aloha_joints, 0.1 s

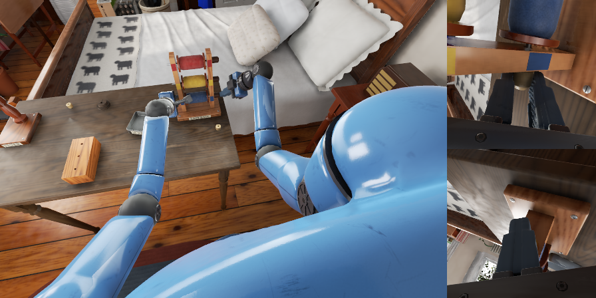R joints 28 32 85 38 -91 -97, 672 -373 77, 58 39 -71, -81 30 -50, 0. L joints -30 40 64 2 -48 94, 740 -169 78, 70 -43 -57, -54 20 -82, 21. Torso joints 552. Base. Camera 90 -37 668, 47 -27 -84, -50 -86 0
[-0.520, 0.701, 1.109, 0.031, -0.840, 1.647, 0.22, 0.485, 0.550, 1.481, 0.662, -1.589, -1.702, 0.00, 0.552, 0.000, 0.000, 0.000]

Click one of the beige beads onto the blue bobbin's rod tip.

[-0.515, 0.698, 1.115, 0.055, -0.841, 1.628, 0.00, 0.494, 0.555, 1.465, 0.683, -1.591, -1.717, 0.00, 0.552, 0.000, 0.000, 0.001]
